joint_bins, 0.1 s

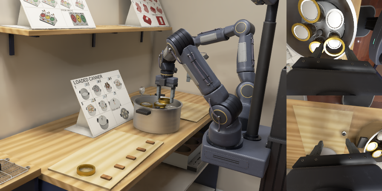R joints -15 14 -29 93 -14 72 -18, 431 -339 232, 0 0 -100, -17 99 0, 76. L joints -9 38 34 94 -38 72 140, 426 13 176, -1 0 -100, -99 13 1, 70. Torso joints 538. Base. Camera -241 1505 613, 46 -85 -25, -87 -49 7

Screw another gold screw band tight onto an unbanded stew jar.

128 128 128 128 128 128 128 175 117 135 124 120 129 130 147 134 128 128 128 128
